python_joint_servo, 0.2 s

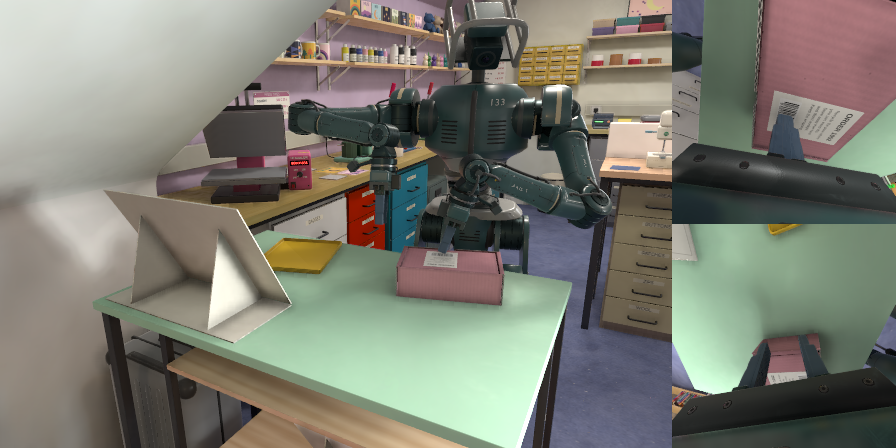R joints 95 54 -100 124 -102 78 -23, 413 -191 157, 21 1 -98, -97 -9 -22, 40. L joints 48 14 -60 103 57 -95 167, 399 -35 92, 2 -30 -95, 100 9 -1, 0. Torso joints 407. Base. Camera 1531 104 484, -90 -34 -28, -34 94 -2
right.servo_j([1.663, 0.938, -1.754, 2.166, -1.788, 1.366, -0.402])
right.gripper.move(0.040)
left.servo_j([0.845, 0.248, -1.040, 1.806, 0.988, -1.666, 2.907])
left.gripper.move(0.000)
torso.move(0.407)
base.move(0.000, 0.000, 0.000)

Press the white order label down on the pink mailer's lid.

right.servo_j([1.663, 0.937, -1.754, 2.165, -1.789, 1.366, -0.402])
left.servo_j([0.842, 0.257, -1.066, 1.799, 0.986, -1.636, 2.908])
torso.move(0.406)
